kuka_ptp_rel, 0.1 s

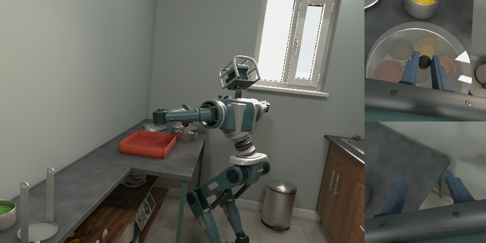R joints 93 79 -87 129 -131 70 65, 493 -336 156, 76 -12 -64, -15 -99 2, 64. L joints 76 61 -81 140 -127 51 42, 401 78 107, 52 -58 -63, -74 -67 1, 21. Torso joints 244. Base. Camera -1054 1579 545, 69 -70 -20, -69 -72 10

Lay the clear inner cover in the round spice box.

L: PTP_REL {A1 -0.35, A2 0.14, A3 -0.13, A4 -0.11, A5 -0.34, A6 -0.30, A7 -0.15}
L: GRIP(16.2)
